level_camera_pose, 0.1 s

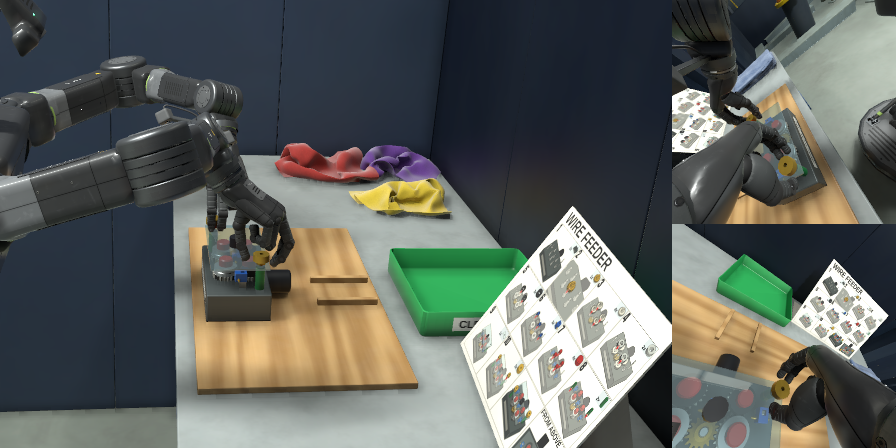R -78 637 1408, 0 100 0, 99 0 -12, 35, tips 15 21 125, 24 72 126, 7 71 126, -10 40 61, -22 40 56. L -174 637 1554, 0 100 0, -25 0 97, 34, tips 14 -22 124, 23 -72 125, 7 -71 125, -10 -40 61, -21 -40 56. Base. Camera 762, 3 38 93, 100 -8 0
R481659602500600500599500488035t500500500i500500500m500500500r500500500l500500500 L456659639500600500475500597034t500500500i500500500m500500500r500500500l500500500 B500500500

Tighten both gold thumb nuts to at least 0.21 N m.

R481659602500600500597500526035t500501500i500501500r500501503l500500502 L457659639500600500438500579034r500500504l500500502
